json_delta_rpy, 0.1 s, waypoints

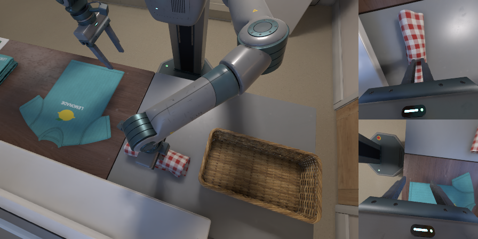R 439 -137 919, 1 14 -99, 100 -2 0, 84. L 741 177 833, -1 0 -100, -100 2 1, 19. Base. Camera 818 319 1437, -34 -19 -92, -32 94 -7

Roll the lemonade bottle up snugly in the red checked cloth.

{"right": {"position": {"x": 0.3, "y": -0.8, "z": -0.3}, "rotation": {"roll": 0.0, "pitch": 0.4, "yaw": 0.0}}, "left": {"position": {"x": 45.2, "y": -0.3, "z": -2.4}, "rotation": {"roll": 0.3, "pitch": -0.6, "yaw": 0.3}}, "base": {"forward": -0.4, "left": 0.1, "turn_left": 0.0}}
